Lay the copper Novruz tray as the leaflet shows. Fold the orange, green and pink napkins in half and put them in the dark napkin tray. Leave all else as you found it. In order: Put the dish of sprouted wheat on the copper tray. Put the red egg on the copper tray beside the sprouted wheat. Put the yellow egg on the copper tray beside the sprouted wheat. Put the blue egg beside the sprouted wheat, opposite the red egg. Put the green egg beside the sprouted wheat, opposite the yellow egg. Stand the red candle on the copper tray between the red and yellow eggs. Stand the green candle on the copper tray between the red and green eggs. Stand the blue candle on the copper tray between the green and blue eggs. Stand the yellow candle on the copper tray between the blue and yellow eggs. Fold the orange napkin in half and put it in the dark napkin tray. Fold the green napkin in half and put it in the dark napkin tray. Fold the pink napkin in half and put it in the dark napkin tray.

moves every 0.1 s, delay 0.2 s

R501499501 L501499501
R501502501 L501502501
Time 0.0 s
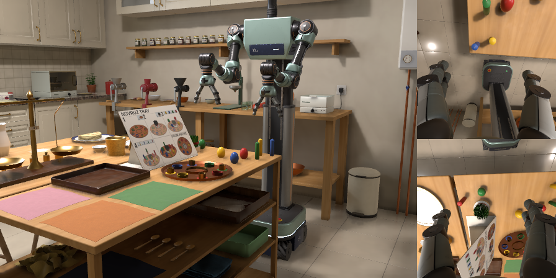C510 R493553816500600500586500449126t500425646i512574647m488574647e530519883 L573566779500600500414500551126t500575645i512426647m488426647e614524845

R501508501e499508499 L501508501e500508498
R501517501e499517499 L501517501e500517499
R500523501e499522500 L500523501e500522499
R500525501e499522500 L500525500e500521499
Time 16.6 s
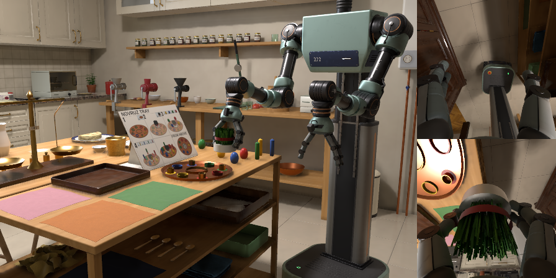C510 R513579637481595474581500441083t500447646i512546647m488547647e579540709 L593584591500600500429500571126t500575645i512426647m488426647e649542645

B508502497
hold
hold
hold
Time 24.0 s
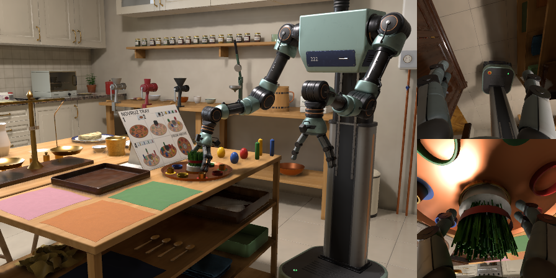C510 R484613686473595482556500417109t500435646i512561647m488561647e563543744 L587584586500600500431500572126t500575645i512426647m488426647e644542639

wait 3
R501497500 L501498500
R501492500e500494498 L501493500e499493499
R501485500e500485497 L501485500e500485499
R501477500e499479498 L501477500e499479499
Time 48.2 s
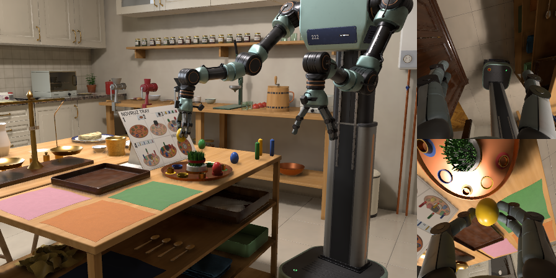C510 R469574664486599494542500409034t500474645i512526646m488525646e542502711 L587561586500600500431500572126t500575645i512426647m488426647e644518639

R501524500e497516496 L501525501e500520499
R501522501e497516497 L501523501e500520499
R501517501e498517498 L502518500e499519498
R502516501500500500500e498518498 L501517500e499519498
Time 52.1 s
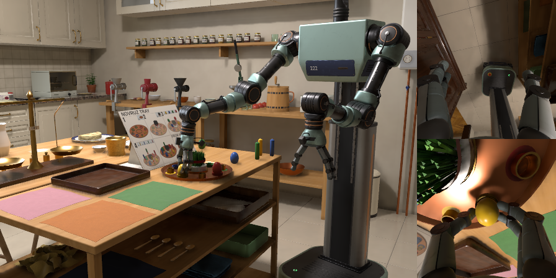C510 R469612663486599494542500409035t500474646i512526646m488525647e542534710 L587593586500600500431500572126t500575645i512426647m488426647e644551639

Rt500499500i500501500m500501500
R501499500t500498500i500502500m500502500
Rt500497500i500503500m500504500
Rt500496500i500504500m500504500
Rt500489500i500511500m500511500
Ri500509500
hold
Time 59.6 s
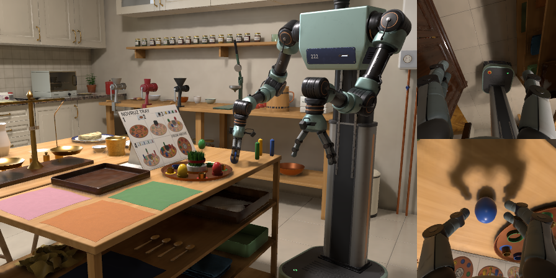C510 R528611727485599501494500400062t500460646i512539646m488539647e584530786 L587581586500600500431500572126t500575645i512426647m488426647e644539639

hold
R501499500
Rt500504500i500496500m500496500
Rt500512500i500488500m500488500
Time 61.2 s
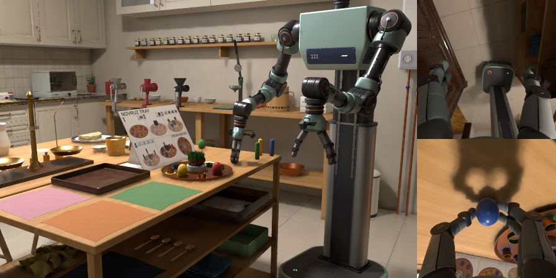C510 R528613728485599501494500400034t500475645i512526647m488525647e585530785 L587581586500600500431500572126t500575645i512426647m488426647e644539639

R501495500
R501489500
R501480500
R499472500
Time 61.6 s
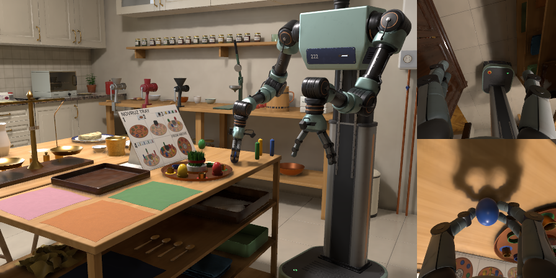C510 R528611727485599501494500400034t500474646i512526646m488525647e584530786 L587581586500600500431500572126t500575645i512426647m488426647e644539639

R491469499500501500500
R481470498500502500500
R470479496500502500500
R463489495500502500500
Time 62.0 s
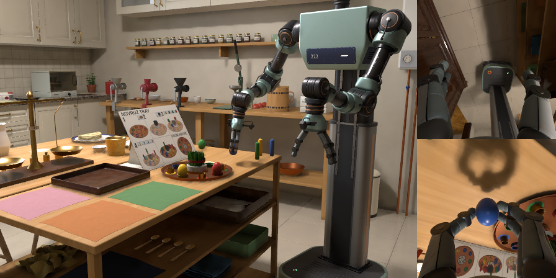C510 R525600727485599501493500400034t500474646i512526646m488525647e577524791 L587581586500600500431500572126t500575645i512426647m488426647e644539639

R460494495500503500500
R459494495500503500500
R461494495500502500500
R462494495500502501500
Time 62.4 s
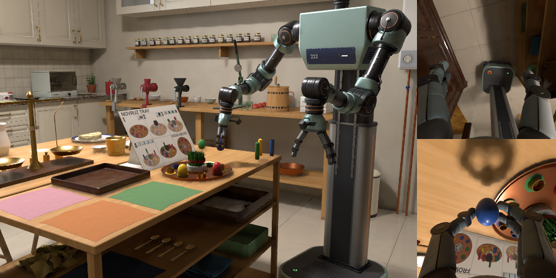C510 R509596725486599502489500401034t500474646i512526646m488525647e565522787 L586581586500600500431500572126t500575645i512426647m488426647e644539639

R461494495500503501500
R461494493
R461495490500502501500
R463496486500502501500
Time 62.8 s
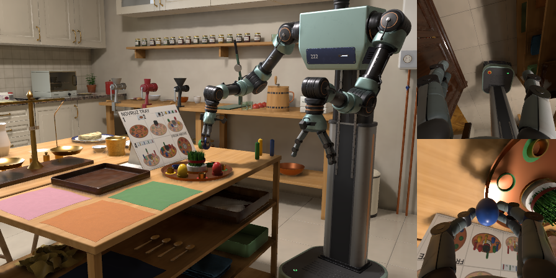C510 R491594723486599502486500401034t500474646i512526646m488525647e558525778 L587581586500600500431500572126t500575645i512426647m488426647e644539639

R465497481
R467498478
R469498474
R472500473
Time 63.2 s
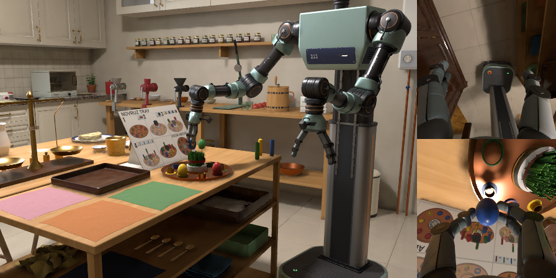C510 R475593716486599502484500401034t500474646i512526646m488525647e550529762 L587581586500600500431500572126t500575645i512426647m488426647e644539639

R476508474
R479516476
R489523483
R497526491
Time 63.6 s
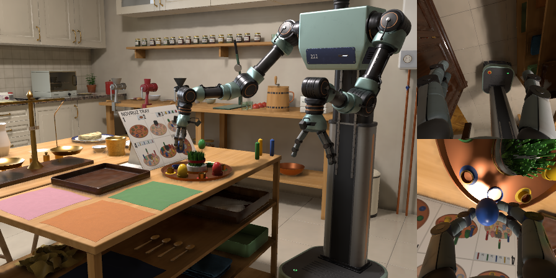C510 R463596705486599502484500401034t500474646i512526646m488525647e542527742 L587581586500600500431500572126t500575645i512426647m488426647e644539639

R501521496
R501511499
R502505499
R502500500
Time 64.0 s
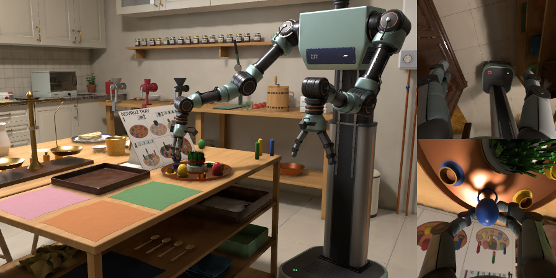C510 R460605701486599502484500401034t500474646i512526646m488525647e539524731 L587581586500600500431500572126t500575645i512426647m488426647e644539639

hold
hold
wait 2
R501498501
hold
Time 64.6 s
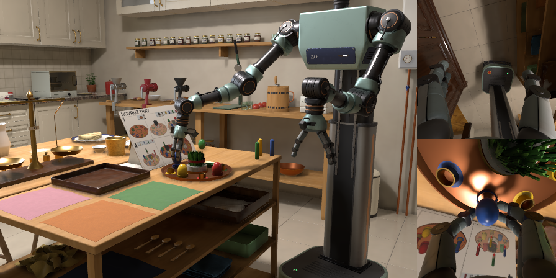C510 R460606700485599502484500401034t500474646i512526646m488525647e539524730 L587581586500600500431500572126t500575645i512426647m488426647e644539639

hold
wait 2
R502500500
R502502500
R502503500
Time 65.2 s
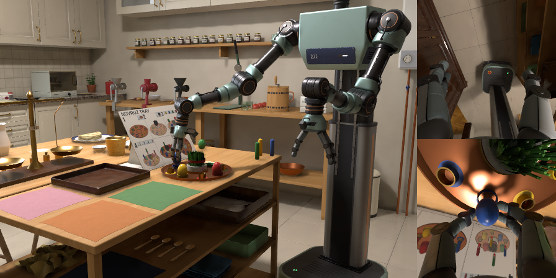C510 R460606701485599502484500401034t500474646i512526646m488525647e539524730 L587581586500600500431500572126t500575645i512426647m488426647e644539639

R502503500
R502503500
R502503500
R502504500
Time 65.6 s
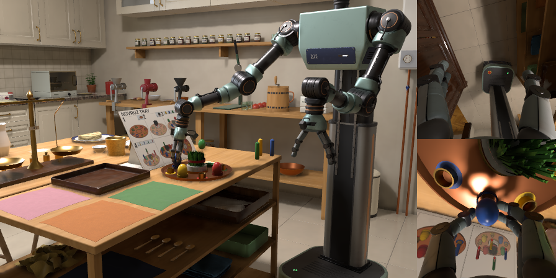C510 R460609701485599502484500401034t500474646i512526646m488525647e539524729 L587581586500600500431500572126t500575645i512426647m488426647e644539639

R502504500
R502503500
R502503500
R502502500
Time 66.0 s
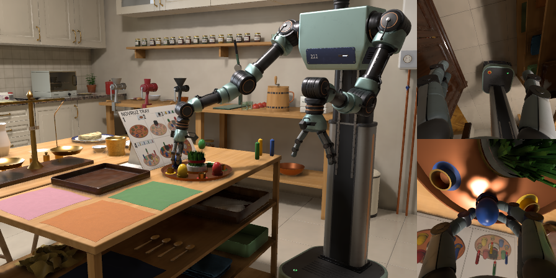C510 R460611701485599502484500401034t500474646i512526646m488525647e538523727 L587581586500600500431500572126t500575645i512426647m488426647e644539639

hold
R502498500
hold
hold
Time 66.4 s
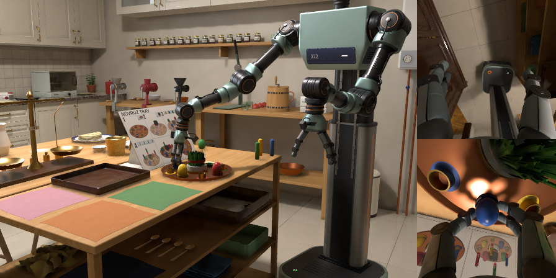C510 R460612701485599502484500401034t500474646i512526646m488525647e538522726 L587581586500600500431500572126t500575645i512426647m488426647e644539639

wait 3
Rt500505499i500496499m500496499
Rt500501500i500499500m500499500
Rt500499500i500501500m500501500
Rt500498500i500503500m500503500
Rt500496500i500504500m500504500
Rt500492500i500507500m500507500
Rt500489500i500510500m500511500
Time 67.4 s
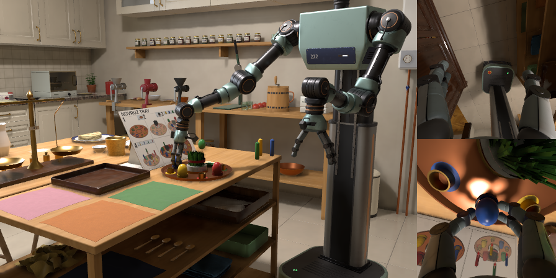C510 R461612701485599502484500401039t500472646i512528647m488527647e538523727 L587581586500600500431500572126t500575645i512426647m488426647e644539639

Ri500508500
hold
hold
hold
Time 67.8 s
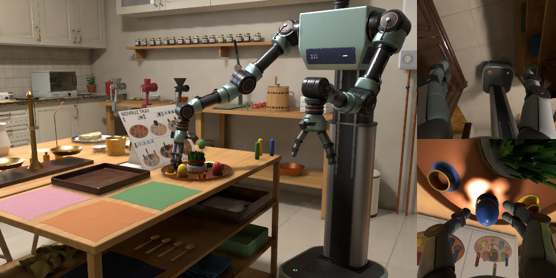C510 R460612701485599502484500401059t500462646i512537647m488537647e538523727 L587581586500600500431500572126t500575645i512426647m488426647e644539639

hold
R502495500
R502490500
R503482501
R504475501
R506471504
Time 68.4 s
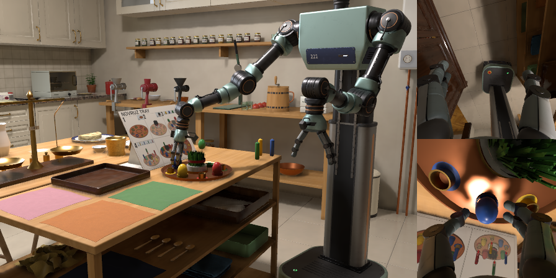C510 R461610700485599502484500401061t500461646i512538647m488538647e538524728 L587581586500600500431500572126t500575645i512426647m488426647e644539639

R510469508500501500500t500498500i500502500m500502500
R515474515500502500500
R519482520500503501500t500497500i500503500m500503500
R520487522500503501500
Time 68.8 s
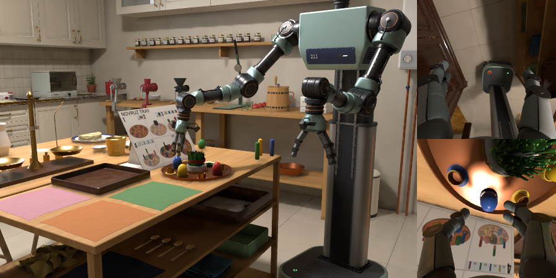C510 R463599702485599503483500401061t500460646i512538647m488539647e542528737 L587581586500600500431500572126t500575645i512426647m488426647e644539639

R518491519500502501500t500498500i500502500m500502500
R513494514i500502500
R509496508500501500500
hold
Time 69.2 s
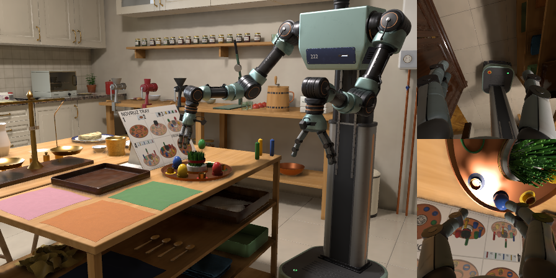C510 R470593711483598503480500402067t500458646i512541647m488541647e547530752 L587581586500600500431500572126t500575645i512426647m488426647e644539639

R502498500
hold
hold
B499500499
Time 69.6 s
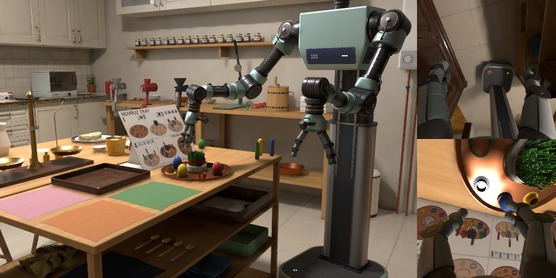C510 R472592713483598503479500402068t500457646i512542647m488542647e548530755 L587581586500600500431500572126t500575645i512426647m488426647e644539639

B491498494
B477496484
B461493473
B452492467
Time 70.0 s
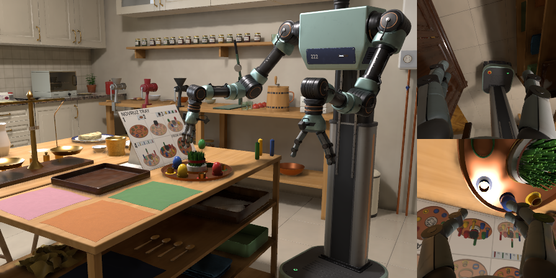C510 R473592716483599504478500403068t500457646i512542647m488542647e549530757 L586582588500600501432500573126t500575645i512426647m488426647e644539640

B447491464
B453492468
B465494475
B480497486
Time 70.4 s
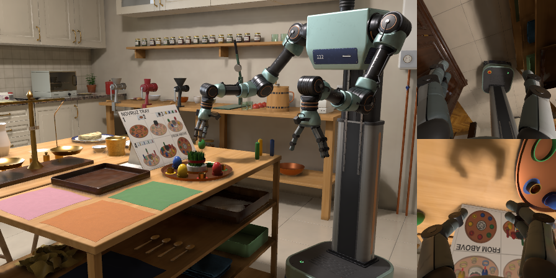C510 R489592752483598505468499405068t500457646i512542647m488542647e567530782 L589580613500600500439500579126t500575645i512426647m488426647e650539657

hold
hold
hold
hold
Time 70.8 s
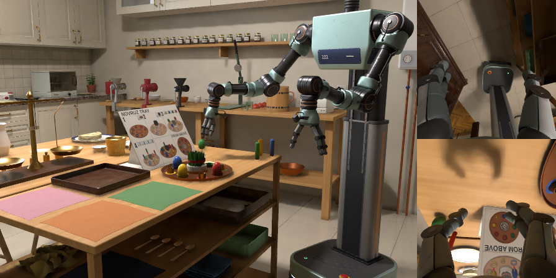C510 R495592762483598506465499406068t500457646i512542647m488542647e576530793 L590581620500600500442500581126t500575645i512426647m488426647e654539664

hold
hold
hold
hold
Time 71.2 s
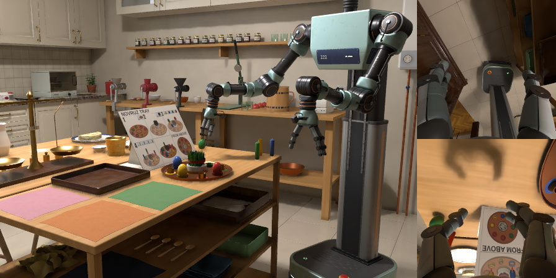C510 R494592762484598506465500406068t500457646i512542647m488542647e576530793 L589581620500600500442500581126t500575645i512426647m488426647e654539664

hold
hold
R502498505
R501498512
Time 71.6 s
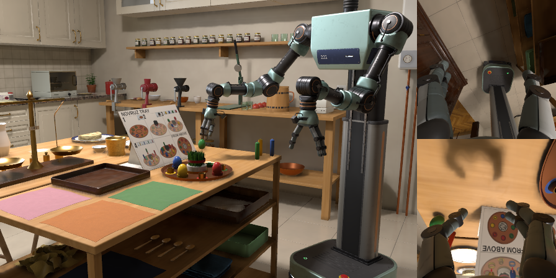C510 R494592762484599506465500406068t500457646i512542647m488542647e576530793 L589581620500600500442500581126t500575645i512426647m488426647e654539664

R500498521
R500499529
R499499536500500501500
R499499541
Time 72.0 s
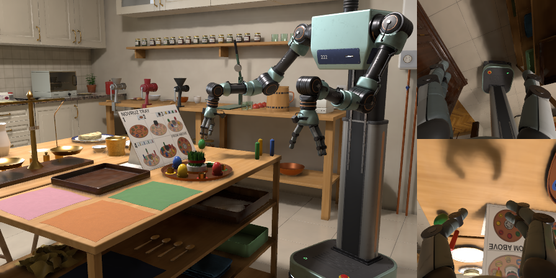C510 R494592768484598506465500406068t500457646i512542647m488542647e576528797 L589581620500600500442500581126t500575645i512426647m488426647e654539664

R499498542
R499498544501500501500
R498498544
R498499542
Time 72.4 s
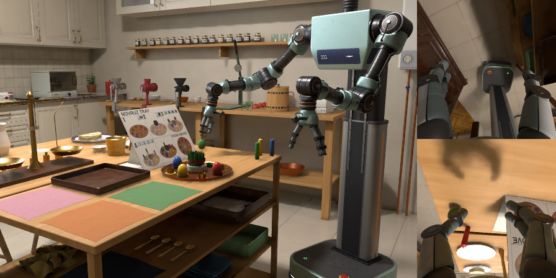C510 R493592786483598506465500406068t500457646i512542647m488542647e576521809 L589581620500600500442500581126t500575645i512426647m488426647e654539664

R498501543
R497504541500500501500
R495511533
R494517523
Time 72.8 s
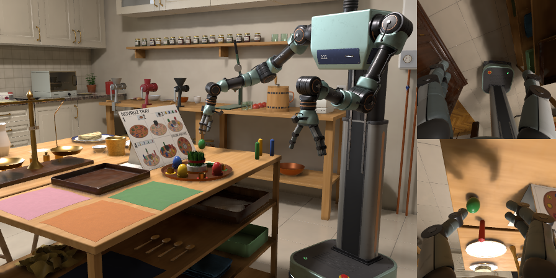C510 R491593805482598507465500406068t500457646i512542647m488542647e576513818 L589581620500600500442500581126t500575645i512426647m488426647e654539664

R496515513
R498510508
hold
R501500501
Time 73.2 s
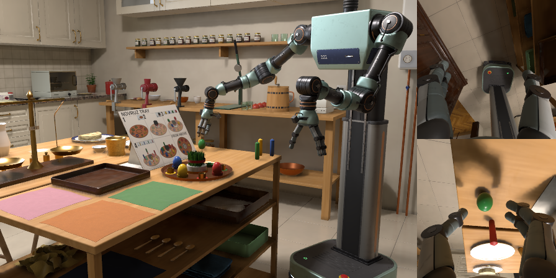C510 R489599814482598506465499406068t500457646i512542647m488542647e574514816 L589581620500600500442500581126t500575645i512426647m488426647e654539664

hold
hold
hold
hold
R502498499
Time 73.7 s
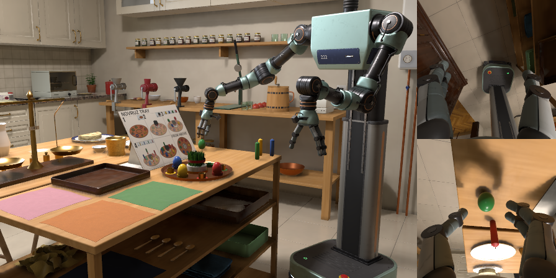C510 R488600814481598507465500406068t500457646i512542647m488542647e574515815 L589581620500600500442500581126t500575645i512426647m488426647e654539664

R502498499
hold
hold
R501501500i500499500
R500505500
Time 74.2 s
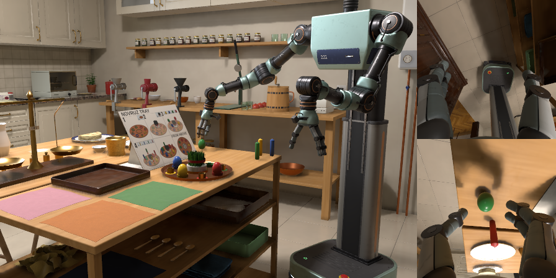C510 R488600814481598507465500406068t500457646i512542647m488542647e574515815 L589581620500600500442500581126t500575645i512426647m488426647e654539664

R499512501t500504500i500497500m500497500
R498518501t500503500i500497500
R497520501
R497519501i500498500
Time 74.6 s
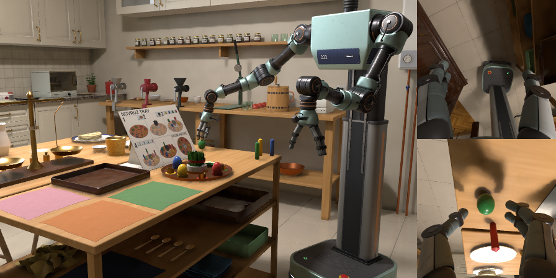C510 R488604815482598507465500406065t500459646i512541647m488541647e573516812 L589581620500600500442500581126t500575645i512426647m488426647e654539664

R498513501t500504499i500497500m500498500
R500508501t500501500i500499500m500499500
R501502501
Rt500499500
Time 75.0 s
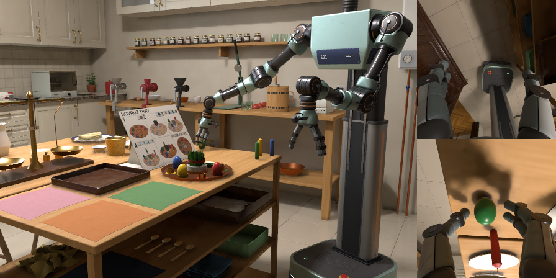C510 R486612815482598506465499406060t500461645i512538647m488539647e568519803 L589581620500600500442500581126t500575645i512426647m488426647e654539664

R502498499501500500500
R502499499
hold
hold
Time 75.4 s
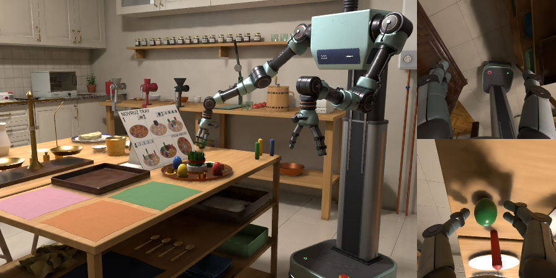C510 R486612815482598507465500406061t500461646i512538647m488538647e567519801 L589581620500600500442500581126t500575645i512426647m488426647e654539664

Rt500504500i500496500m500496500
Rt500512500i500488500m500488500
Rt500512500i500488500m500488500
Rt500512500i500488500m500487500
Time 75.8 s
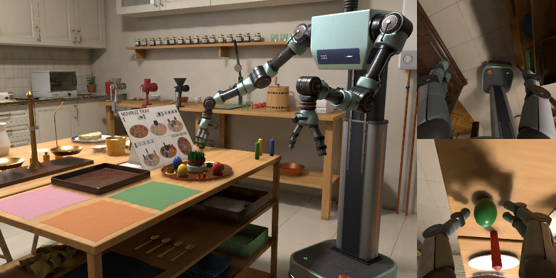C510 R486613815482598507465500406056t500463646i512536647m488536647e567519801 L589581620500600500442500581126t500575645i512426647m488426647e654539664

Rt500508500i500492500
Rt500503499i500498499m500498499
Rt500506497i500496498m500496498
Rt500509497i500495498m500494498
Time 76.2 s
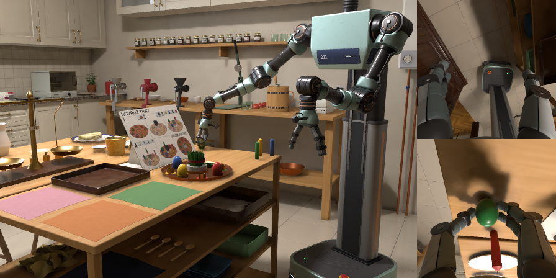C510 R486613815482598507465500406035t500473646i512525647m488526648e567519801 L589581620500600500442500581126t500575645i512426647m488426647e654539664

Rm500494498
Ri500494499m500493498
hold
hold
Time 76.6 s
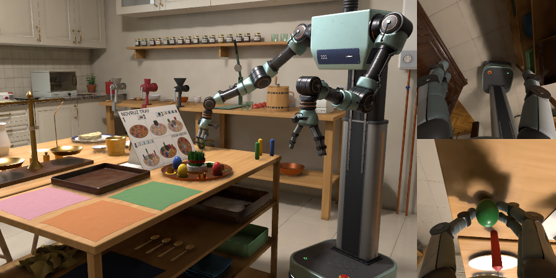C510 R486613815482598507465500406034t500474645i512525646m488526647e567519801 L589581620500600500442500581126t500575645i512426647m488426647e654539664

R502493500
R503488499
R505479498
R507472496
